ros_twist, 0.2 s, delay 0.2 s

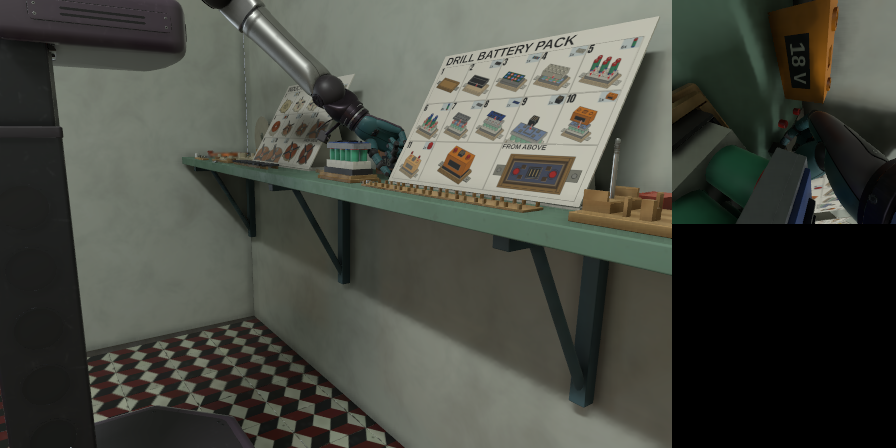R 586 -60 820, -10 -69 -72, 99 0 -14, 16, tips 15 25 124, 15 68 125, 6 43 74, -10 40 66, -22 39 59. Base. Camera -65 -871 907, 52 83 -19, 85 -53 0

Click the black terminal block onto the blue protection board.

twist: {linear: {x: 0.000, y: 0.000, z: 0.000}, angular: {x: 0.00, y: 0.00, z: 0.00}}
gripper: {position: 0.008}
thumb: {thumb_x: 0.000, thumb_y: 0.013, thumb_z: 0.000}
index: {index_x: 0.000, index_y: -0.013, index_z: 0.000}
middle: {middle_x: 0.000, middle_y: 0.000, middle_z: 0.000}
ring: {ring_x: 0.000, ring_y: 0.000, ring_z: 0.000}
little: {little_x: 0.000, little_y: 0.000, little_z: 0.000}
cmd_vel: {linear: {x: 0.000, y: 0.000}, angular: {z: 0.00}}
